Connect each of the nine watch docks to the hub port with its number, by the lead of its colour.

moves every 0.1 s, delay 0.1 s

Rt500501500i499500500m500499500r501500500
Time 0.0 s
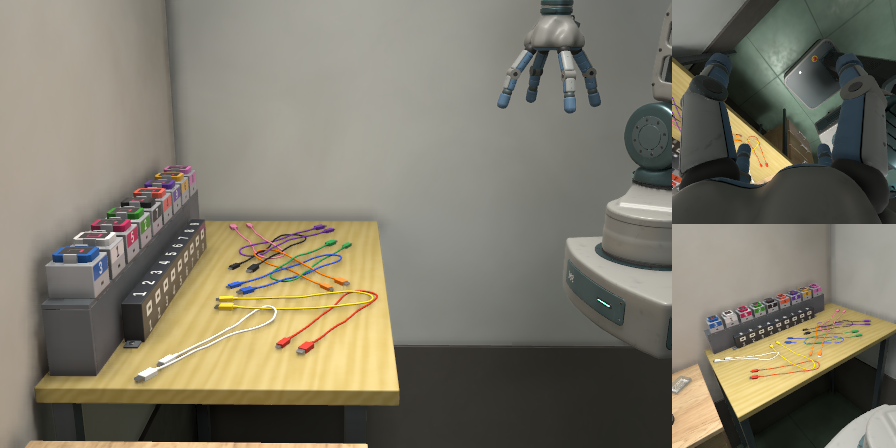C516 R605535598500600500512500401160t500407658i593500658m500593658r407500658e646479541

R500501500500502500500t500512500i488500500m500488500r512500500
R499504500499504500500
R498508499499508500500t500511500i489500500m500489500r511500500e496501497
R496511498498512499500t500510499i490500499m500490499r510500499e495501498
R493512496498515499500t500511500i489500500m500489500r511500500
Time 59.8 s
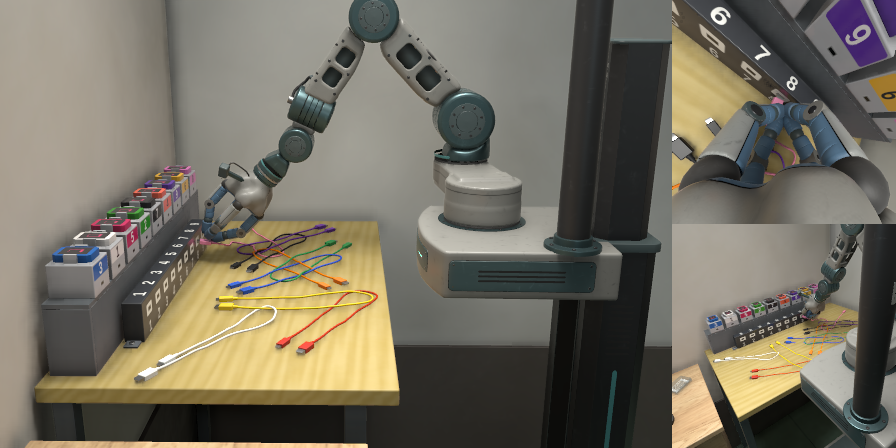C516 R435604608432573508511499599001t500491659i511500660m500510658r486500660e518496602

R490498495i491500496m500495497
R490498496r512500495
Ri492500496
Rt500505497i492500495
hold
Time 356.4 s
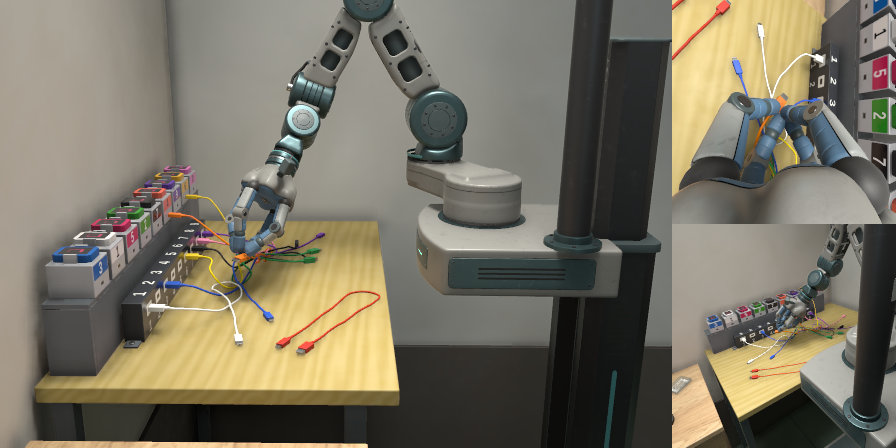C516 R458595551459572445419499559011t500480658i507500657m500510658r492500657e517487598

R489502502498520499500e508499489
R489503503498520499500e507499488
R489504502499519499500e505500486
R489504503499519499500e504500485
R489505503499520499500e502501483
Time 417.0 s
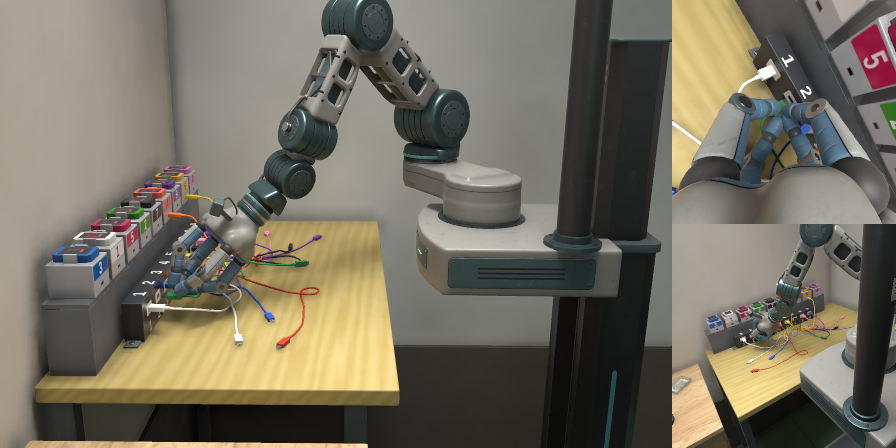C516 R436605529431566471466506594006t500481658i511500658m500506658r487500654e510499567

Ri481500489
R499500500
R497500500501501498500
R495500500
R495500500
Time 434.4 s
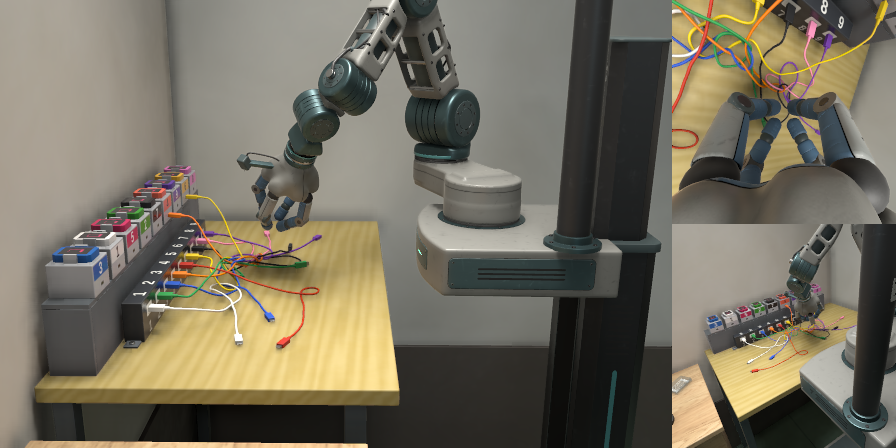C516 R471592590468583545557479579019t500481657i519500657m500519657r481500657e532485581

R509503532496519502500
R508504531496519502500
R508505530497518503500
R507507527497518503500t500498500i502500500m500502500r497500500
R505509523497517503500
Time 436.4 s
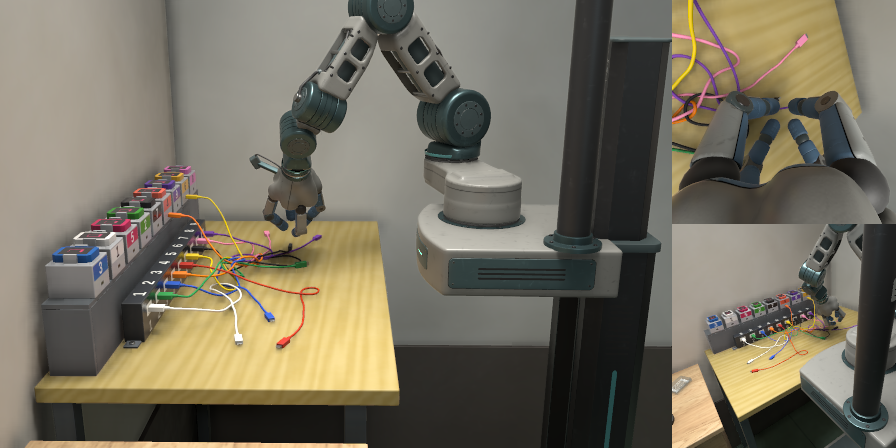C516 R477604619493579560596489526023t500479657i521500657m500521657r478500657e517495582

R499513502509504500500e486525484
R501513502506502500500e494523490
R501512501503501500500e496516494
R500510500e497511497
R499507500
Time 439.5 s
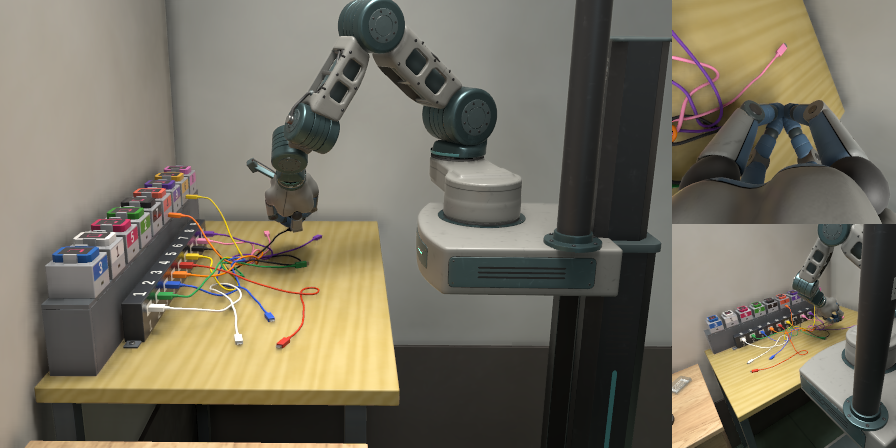C516 R477603623497572570597486519000t500490659i509500659m500508659r489500660e517500580

R501502504500498500500
R502504508500496500500
R502508513500494500500
R502512515500492500500
R502515514500493500500
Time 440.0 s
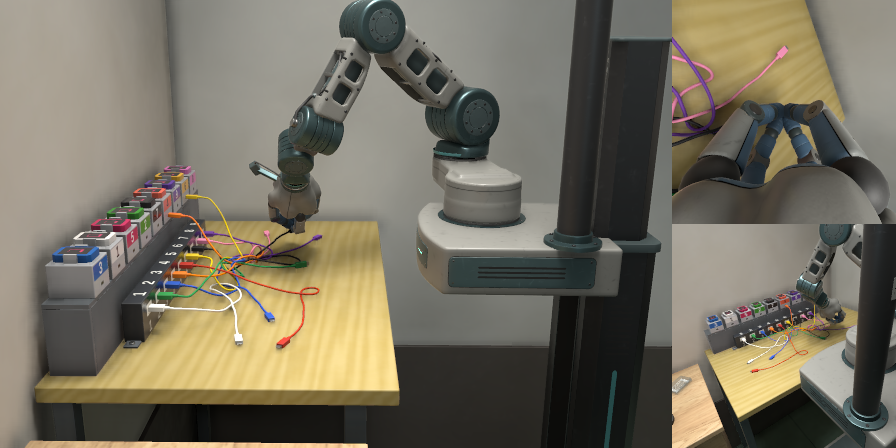C516 R477606628491571569595486527000t500490659i509500659m500508659r489500660e517501582

R502516510500494500500
R500514507500496500500
R498511504
R497508502
R495505501t500527482i464500472m500464471r539500470
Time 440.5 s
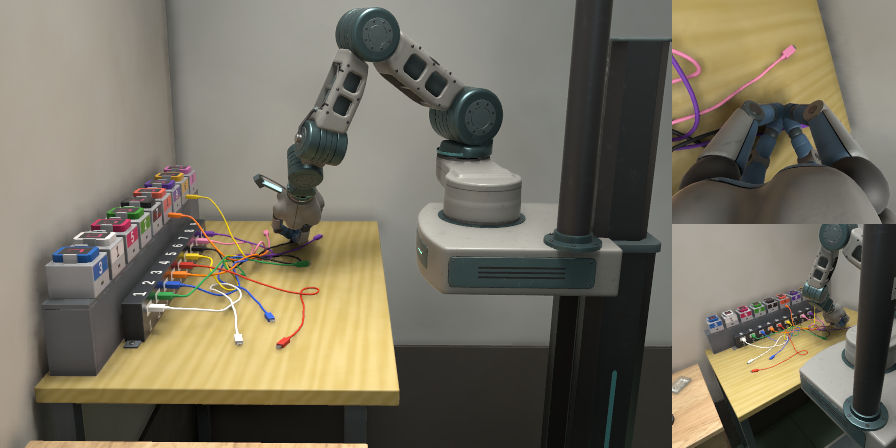C516 R477612631487571569593486533000t500490659i509500659m500508659r489500660e515504583

R495502500t500519487i474500481m500474480r529500479
R496501500t500502495i495500493m500496493r507500492
R498500500t500489498i510500498m500511498r491500497
R499498500t500488499i512500499m500513499r489500498
R500494500499501500500i510500501
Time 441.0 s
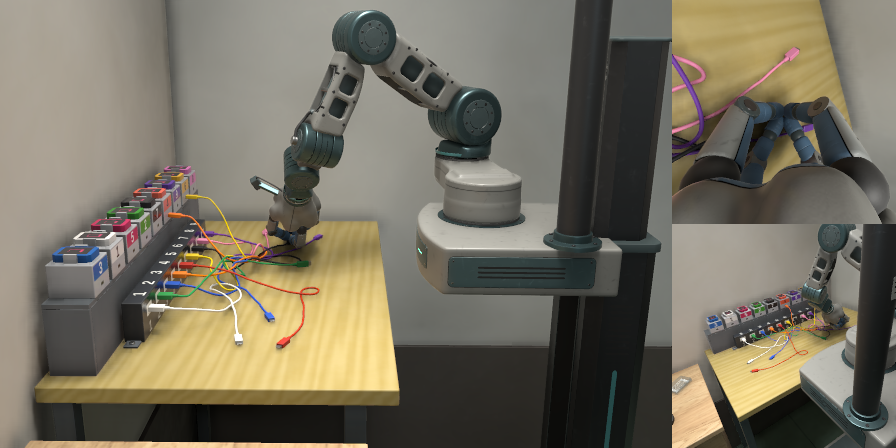C516 R475613631487572569593486533014t500482657i516500656m500515656r484500657e514505583

R500491499498503500500t500496501r494500501
R499487496496505500500
R498483491493507500500
R497482488491509500500
R497483487491510500500
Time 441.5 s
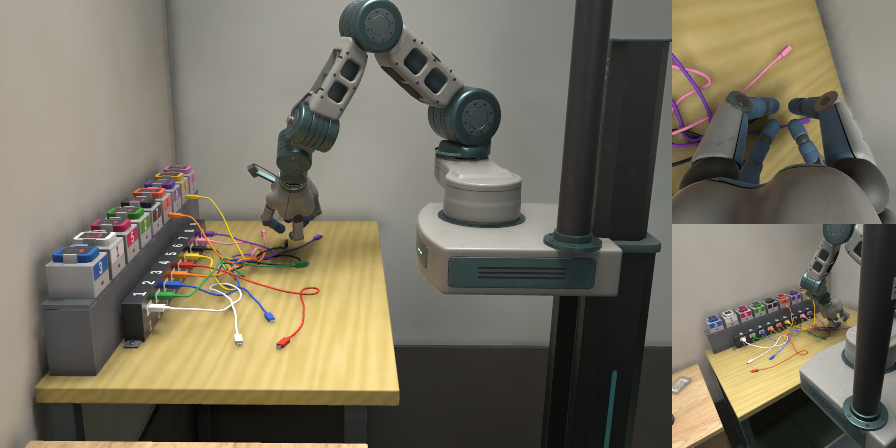C516 R475606628493578563596489524024t500478658i521500657m500522657r478500658e518499587

R498486487491510500500
R498489488491510501500
R498492491493508501500
R499495494495506501500
R499497497496504501500
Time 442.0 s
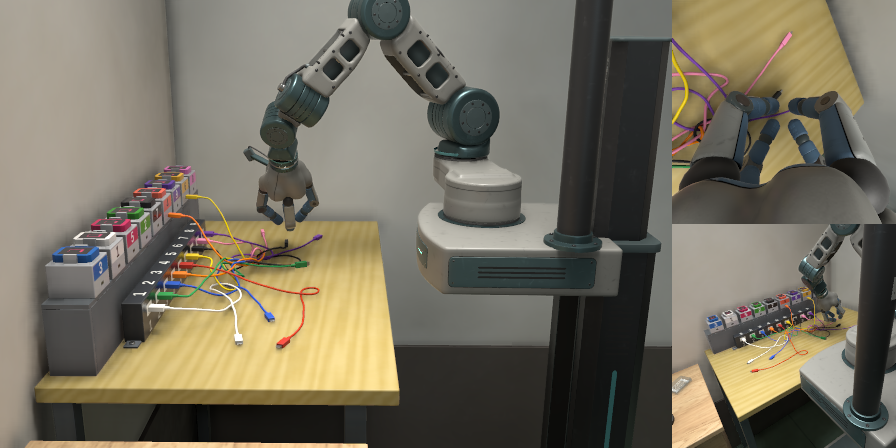C516 R474600622501586552599492510024t500478658i521500657m500522657r478500658e521494590

R500499499
R500500500499501500500
hold
hold
R500502504502498499500
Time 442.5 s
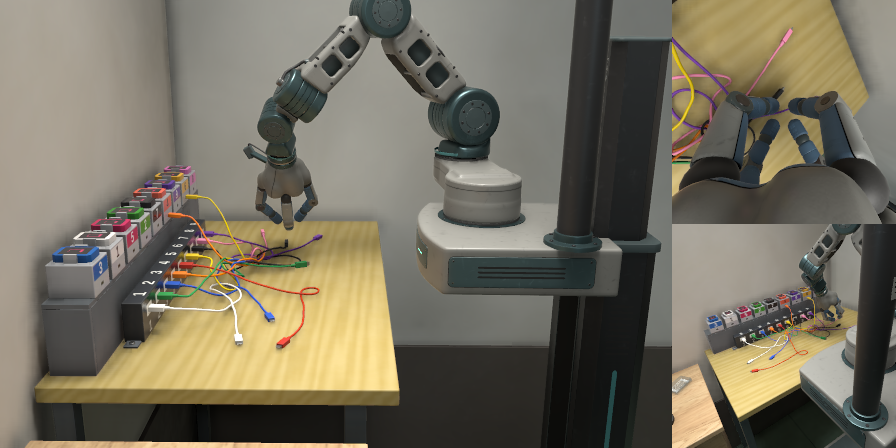C516 R474600622502587550599493508024t500478658i521500657m500522657r478500658e521494591

R501505508505496499500
R502510510509493498500
R502513510511490498500
R502514508512489499500
R503514505511491500500
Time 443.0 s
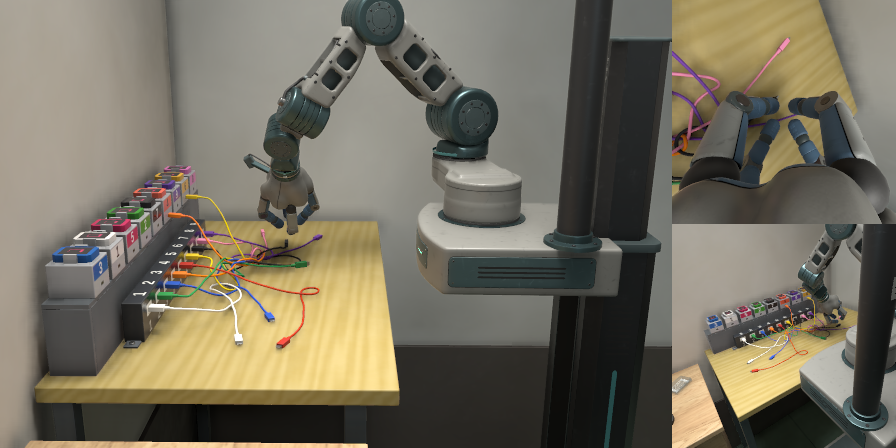C516 R475605627497578562597488520024t500478658i521500657m500522657r478500658e517499586

R503514503509493500500
R501514502507494500500
R501513502
R501510501e498510498
R501507500
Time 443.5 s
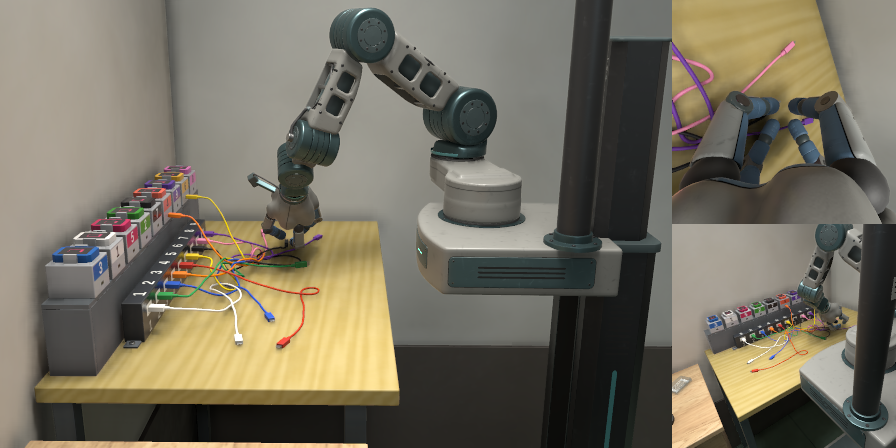C516 R475612628491571569595486527024t500478658i521500657m500522657r478500658e513505581

R501504500
R502502500
R504501500
R506501501
R506501501
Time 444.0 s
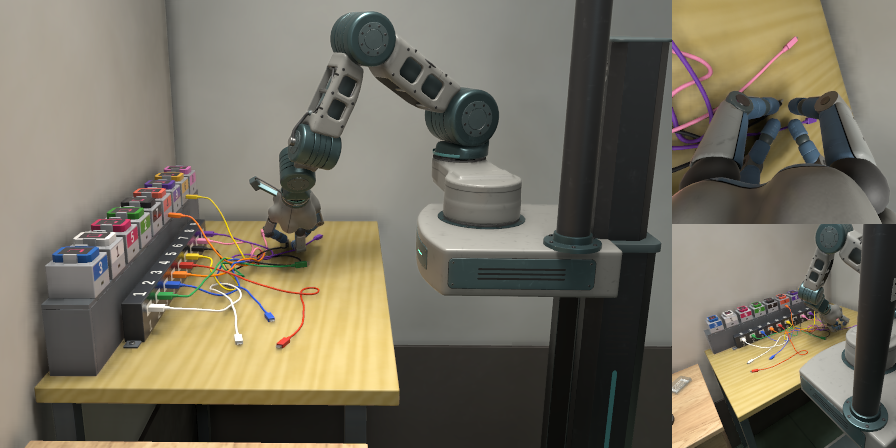C516 R477613628491572569595486527024t500478658i521500657m500522657r480500657e513506581

R505500500
R504500500r497500501
hold
Rr497500501
R497501500
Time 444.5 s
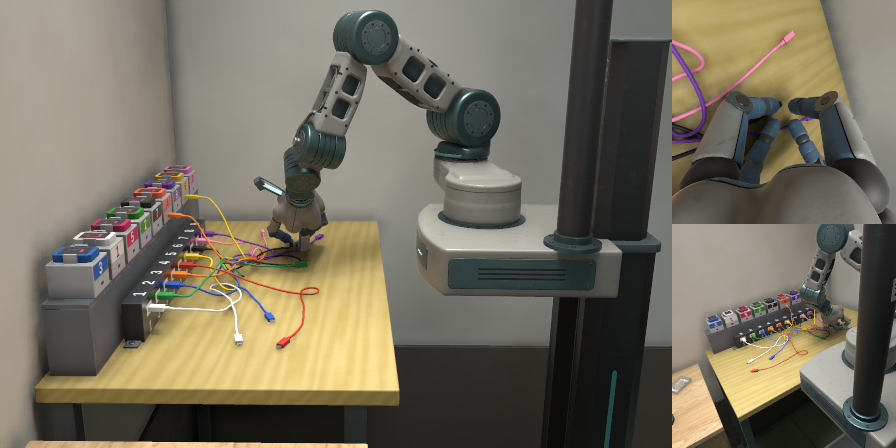C516 R479613628491572569595486527024t500478658i521500657m500522657r480500657e514506581

R495501500t500501499r496500501
R495501500
hold
hold
Rt500499501r495500502
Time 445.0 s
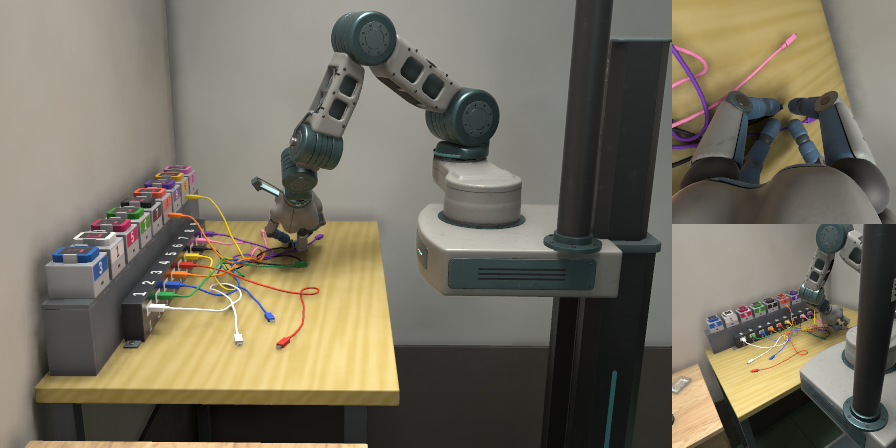C516 R477613628491572569595486527023t500479657i521500657m500522657r480500657e513506581

Rt500503501i495500500m500496500r501500502
R499502500r502500501
R498503500t500505500i495500500m500496500r503500501
R498504500t500506500i495500500m500496500r504500500
R499504500t500506500i495500500m500496500r504500501
R500504501t500500499i495500500m500496500r504500501
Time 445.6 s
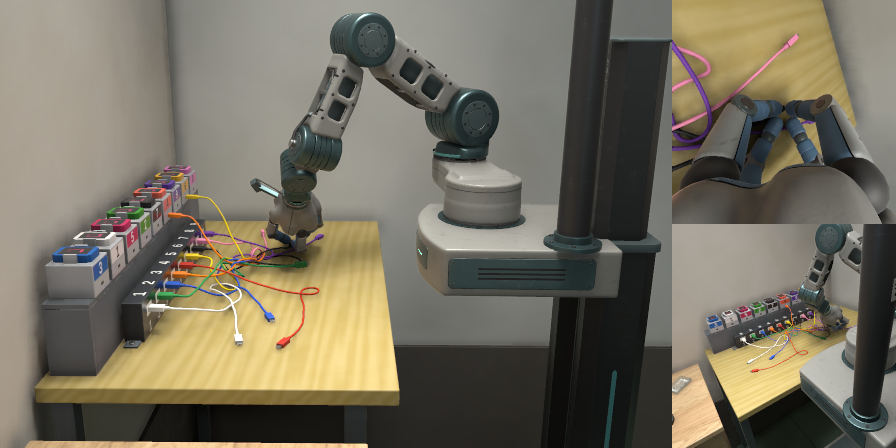C516 R477614628491571569595486527013t500484658i515500658m500516657r485500657e513507581

R500505501t500499499i495500500m500496500r504500500
Ri495500500m500495500r506500500
Ri495500500r506500500
Ri494500500m500495500
Ri493500499m500494499r507500499
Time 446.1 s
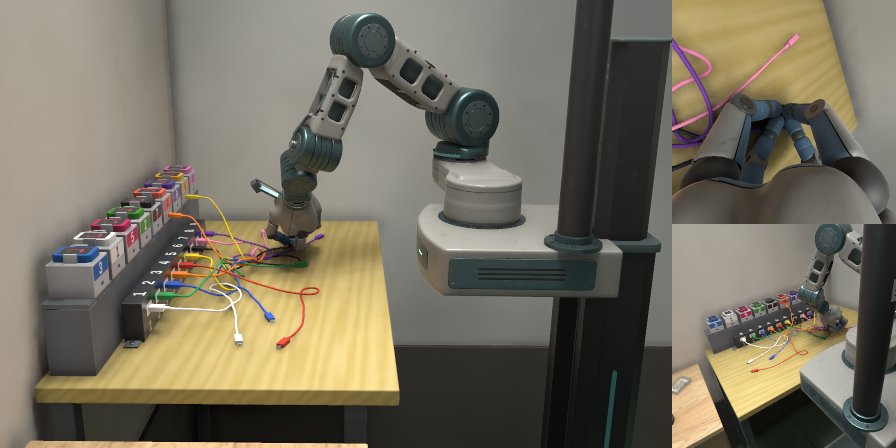C516 R477614628491571569595486527011t500483657i510500659m500513658r488500659e513507581

Ri492500499m500493499r508500498
Rm500492499r509500498
Rm500491498r510500498
Rt500501500m500490498
Rt500506497i485500492m500485492r514500492
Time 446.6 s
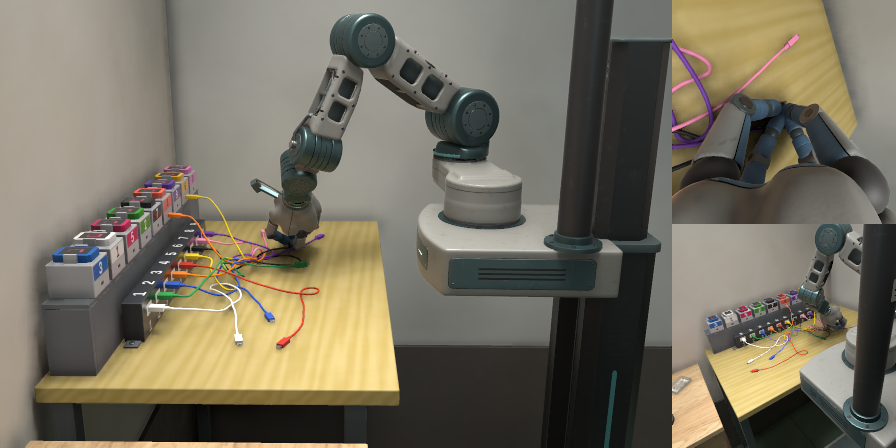C516 R477614628491571570595486527011t500482658i509500661m500512661r490500661e513507581

R500504501
hold
Rm500486492
hold
R500502501
R500500501
R500497501
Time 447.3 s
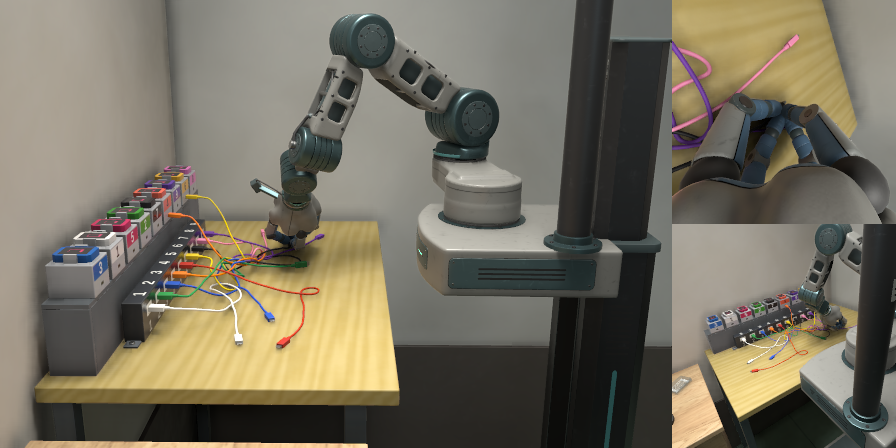C516 R477614628491571569595486527010t500483657i507500660m500511660r490500660e513507581

R501494500
R501491500t500506498i489500492m500485492
R500489500t500507497i487500491m500484491r515500492
R499490500t500508497i486500491m500482491r516500491
R500492500t500509496i485500490m500481489r517500490
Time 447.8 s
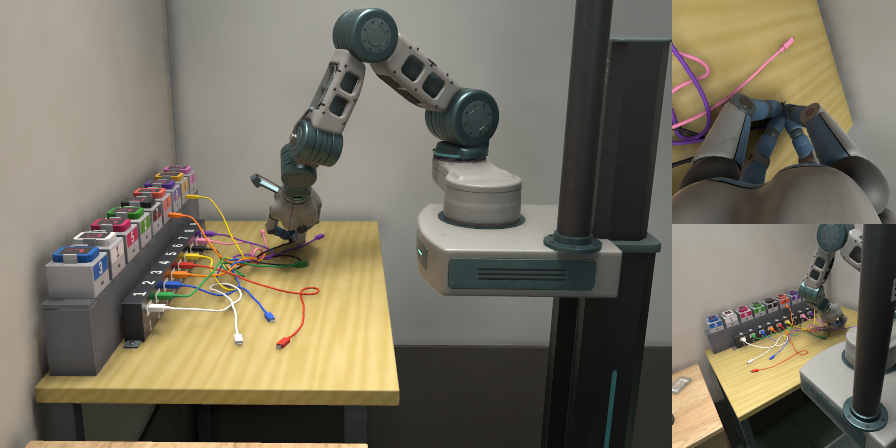C516 R477610628491572569595486527009t500483657i508500659m500511660r490500660e515504582

R500495500i484500490m500480489r518500489
Rt500510495i482500489m500479488r520500488
Ri481500489m500478487r521500488
Rt500511495i480500488m500477487r522500487
Rt500509495i475500486m500476485r522500486
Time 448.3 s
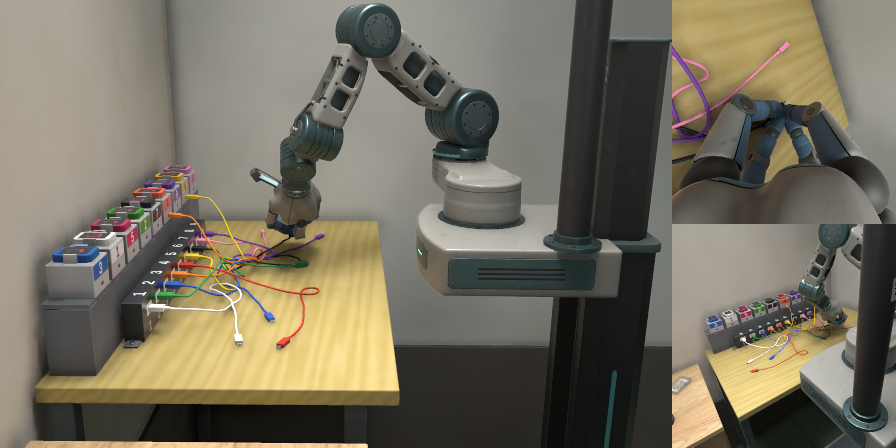C516 R477608628491572569595486527006t500486656i508500659m500511660r492500659e515503582

R500500500500500499500t500508496i477500488m500478487r521500488
R498501500500500493500
R496501500501500486500
R494503500501500482500
R495505499500500480500t500509495i476500485m500476485r522500486
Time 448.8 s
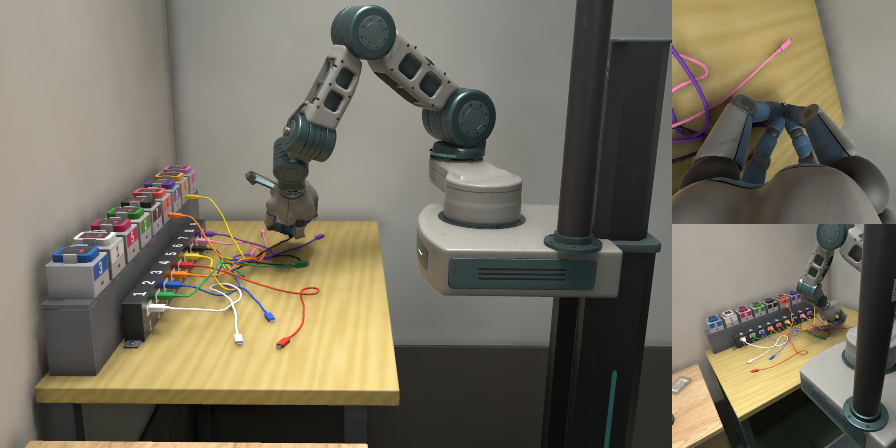C516 R476609628501571570593473527006t500486656i507500660m500511660r492500659e509505582

R495507500500500480500t500511494i472500482m500472482r526500483
R495508500500500480500t500514492i469500479m500469479r529500480
R495508500501500481500t500515491i467500476m500467477r531500478
R495507500501500482500
R496505500500500488500t500511494i476500483m500475483r523500484
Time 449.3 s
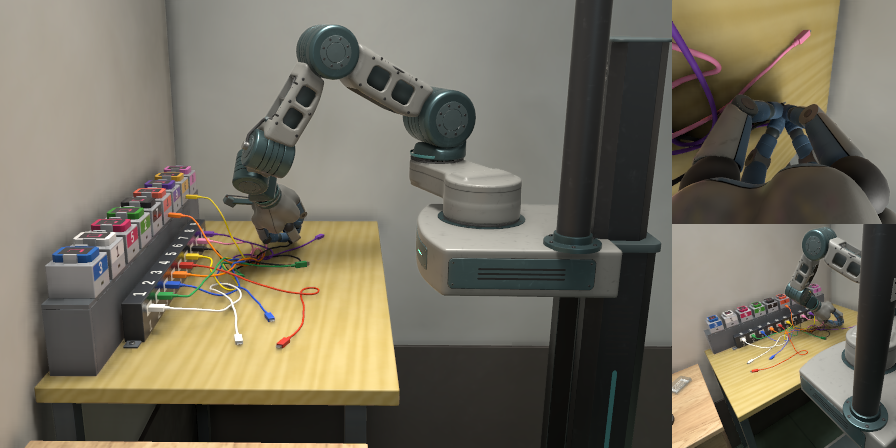C516 R474612628526566571577442526006t500486656i506500660m500511660r492500659e492515579

R498503500500500495500t500501498i496500493m500493492r504500493
R499501500t500494501i513500498m500508497r489500498
R498500500t500492502i515500499m500510498r487500499
Ri513500500
R499498500r491500501
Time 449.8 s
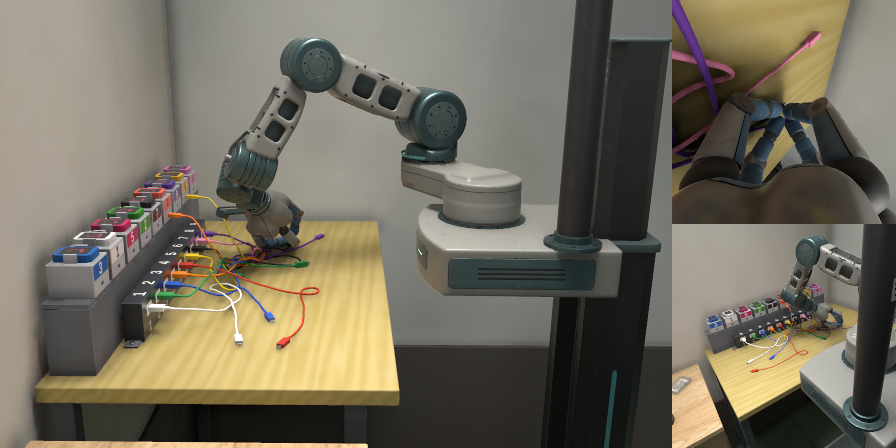C516 R473613628531563571572436526018t500480657i517500657m500518657r484500656e489517578

R500496499499500502500r494500501
R501492499498500504500r495500501
R502488497496501508500r499500501
R503485495495502512500r501500500
R503484493494502514500
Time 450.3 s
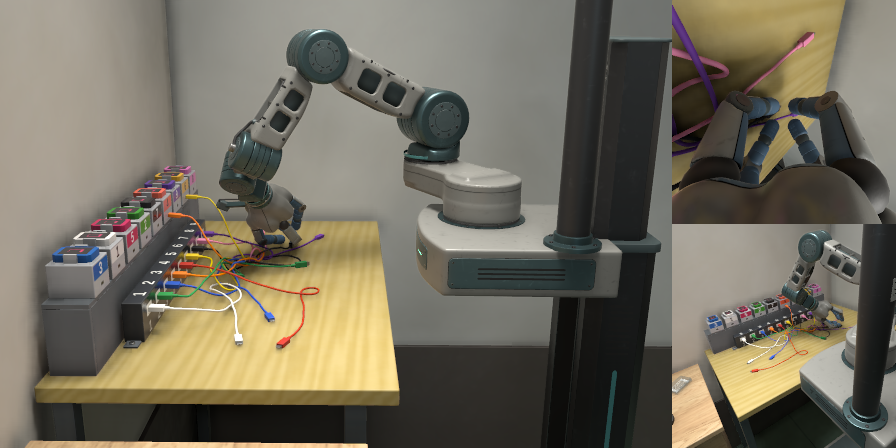C516 R473609627526569568578443528024t500478658i522500657m500521657r477500658e497509581

R504485491493502516500
R504487490492502517500
R505488490492502517500
R504490490492502515500e538482511
R504492491492502514500
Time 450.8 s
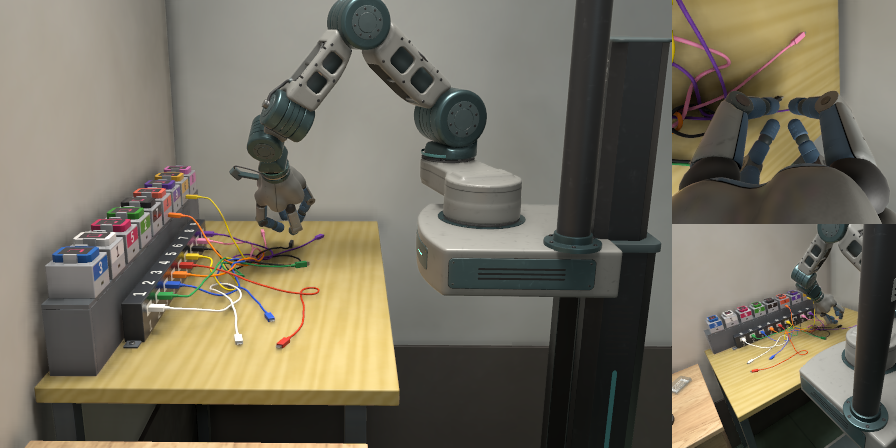C516 R475602622506582557591472531024t500478658i522500657m500521657r478500658e517496587

R503494494494502512500
R502497496495501509500
R501499498497501506500
R501499499498501504500
hold
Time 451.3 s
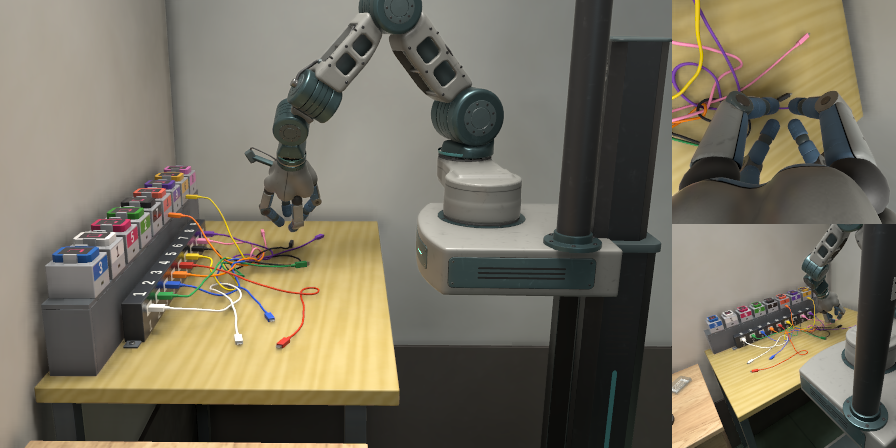C516 R476600619492587550595491530024t500478658i522500657m500521657r478500658e527492590

hold
R501497502500502500500
R502494503500505500500
R504491507500508500500
R506491510500511500500
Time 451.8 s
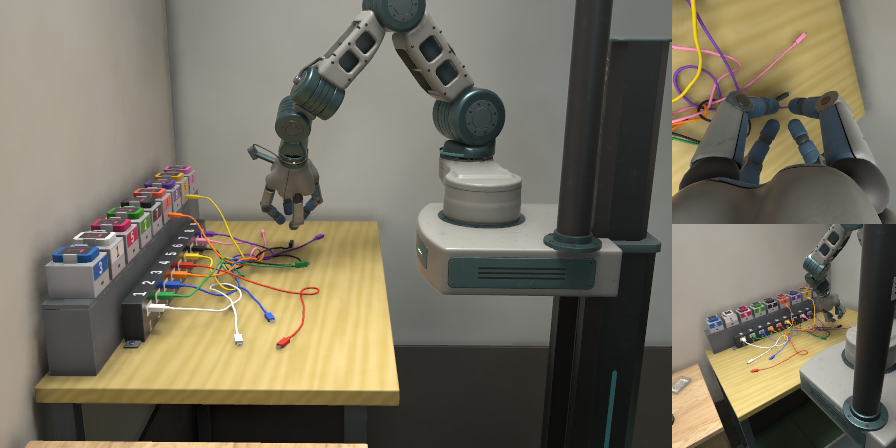C516 R477599620494587549596493525024t500478658i522500657m500521657r478500658e528491591

R510491514500514500500
R512493517500516500500
R513496519500517500500
R513499518500517500500
R512502516500516500500
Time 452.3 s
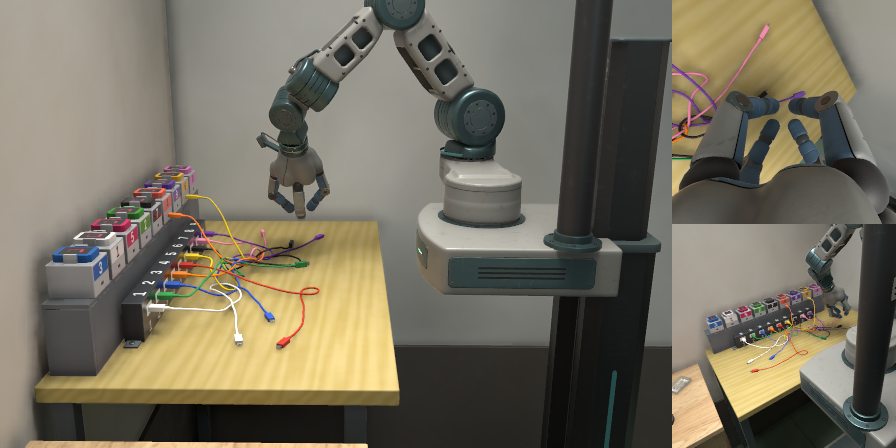C516 R482595628507587549600493498024t500478658i522500657m500521657r478500658e528491595

R510505514500514500500
R508508511500512500500
R505510507500509500500e494511504
R502509503500506500500e497511502
R501507501500503500500e500511500
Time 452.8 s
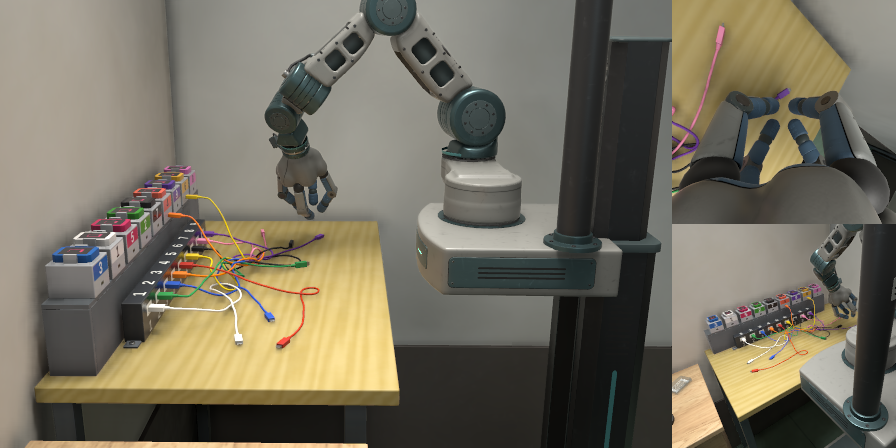C516 R487599634518587546597493476024t500478658i522500657m500521657r478500658e525495598

R500504500
hold
hold
hold
R502502504501500499500
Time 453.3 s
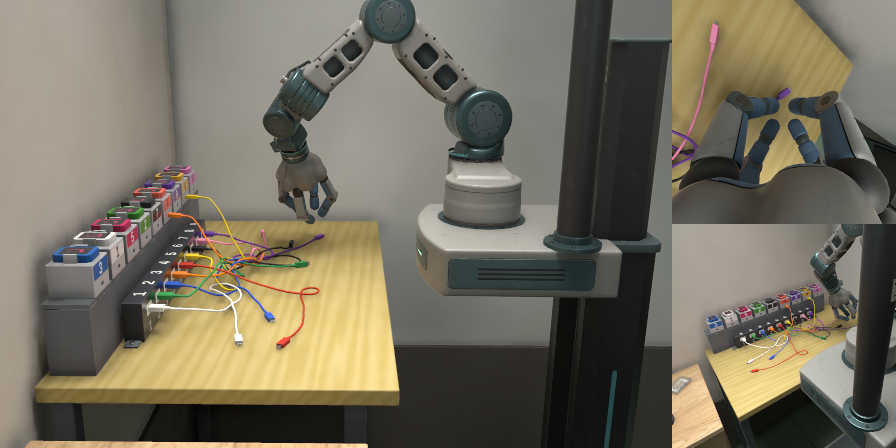C516 R487600634518587546597493475024t500478658i522500657m500521657r478500658e525497598

R504505507504500497500
R506510510508500495500
R507514511511500493500
R507516510511500493500
R505517507510499494500
